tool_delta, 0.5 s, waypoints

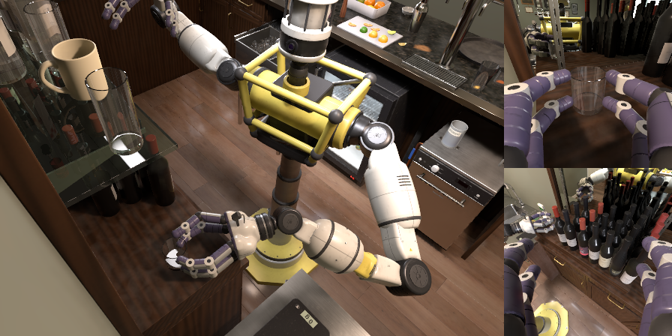R -375 624 1241, -17 50 -85, -98 2 21, 202, tips 29 -117 235, 29 116 235, -29 116 235, -29 -116 235. L -177 996 546, -95 11 -28, -29 0 96, 65, tips 29 45 234, 29 -45 235, -29 -43 234, -29 43 234. Camera 1059, 2 75 67, 100 -3 0

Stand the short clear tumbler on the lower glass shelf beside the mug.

R500500499 L613513478509500499485t500489497i500516496m500515497r500486497
